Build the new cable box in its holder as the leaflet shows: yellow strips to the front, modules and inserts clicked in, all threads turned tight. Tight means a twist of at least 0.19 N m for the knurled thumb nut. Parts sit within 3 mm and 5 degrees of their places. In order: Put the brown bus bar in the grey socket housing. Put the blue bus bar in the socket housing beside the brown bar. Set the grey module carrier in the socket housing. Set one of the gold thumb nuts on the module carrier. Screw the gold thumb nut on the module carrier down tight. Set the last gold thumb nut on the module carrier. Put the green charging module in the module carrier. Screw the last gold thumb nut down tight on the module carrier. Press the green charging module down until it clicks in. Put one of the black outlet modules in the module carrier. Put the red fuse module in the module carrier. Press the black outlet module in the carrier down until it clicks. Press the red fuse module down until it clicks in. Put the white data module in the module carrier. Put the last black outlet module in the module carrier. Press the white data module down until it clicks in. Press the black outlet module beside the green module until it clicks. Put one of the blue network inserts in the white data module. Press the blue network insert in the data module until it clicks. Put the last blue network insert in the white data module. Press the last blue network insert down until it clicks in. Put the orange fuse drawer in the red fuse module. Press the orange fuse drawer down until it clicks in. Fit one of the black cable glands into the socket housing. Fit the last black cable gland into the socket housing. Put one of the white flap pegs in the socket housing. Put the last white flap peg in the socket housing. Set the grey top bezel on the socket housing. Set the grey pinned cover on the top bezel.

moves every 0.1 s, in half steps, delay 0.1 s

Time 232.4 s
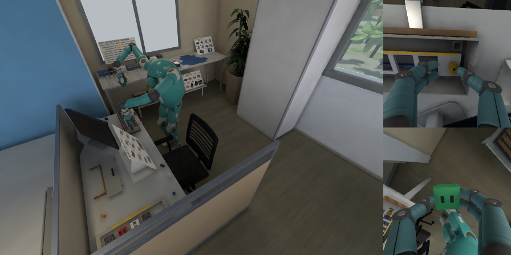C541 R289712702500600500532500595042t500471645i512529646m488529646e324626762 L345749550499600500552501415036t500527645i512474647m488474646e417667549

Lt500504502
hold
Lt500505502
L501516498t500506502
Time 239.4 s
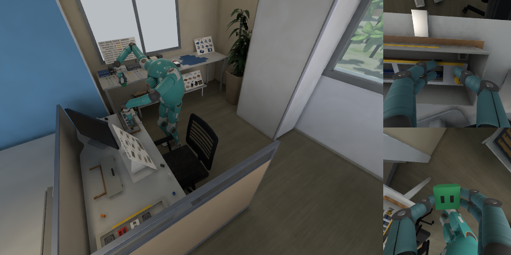C541 R290712703500600500532500595042t500471645i512529646m488529646e324626762 L348752555501600501553501415032t500521644i512472647m488472646e418669549

L457500463t500517503
L448500469t500519503
L495506492500500500500t500519503 B500500500
Lt500517503
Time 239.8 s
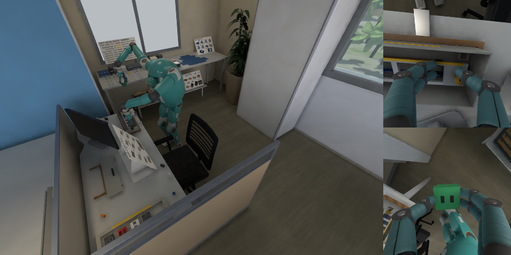C541 R291711703499600500531501595042t500471645i512529646m488529646e324626762 L347752555504600502556500417036t500525644i512472647m488472646e414670551

Lt500514502
L497502498
Lt500499500i500499500
Lt500494499
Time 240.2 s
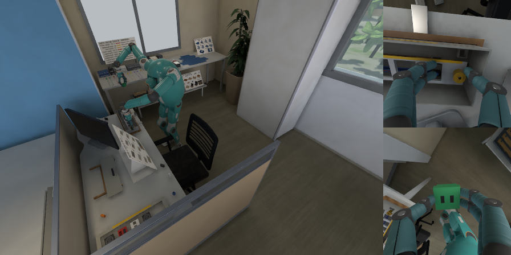C541 R290712702500600500531500595042t500471645i512529646m488529646e324626762 L347752554503600502556500417053t500542647i512472646m488472646e415670550

L499500497500502500500t500489499
L502496497499504502500t500488499
L503492495498504503500t500488499
L503488495497504505500t500489498
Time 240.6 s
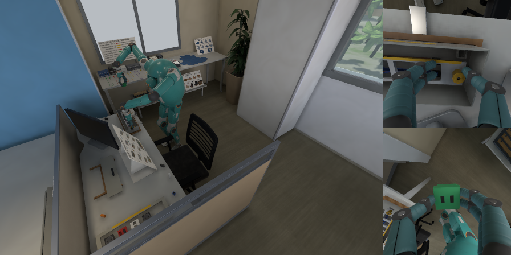C541 R290712702500600500531500595042t500471645i512529646m488529646e324626762 L347752553503600502555500416048t500537646i512471646m488472646e416670550

L500482493497504505500t500491498
L495476492t500492498
L489480491
L488500488500502500500t500498499
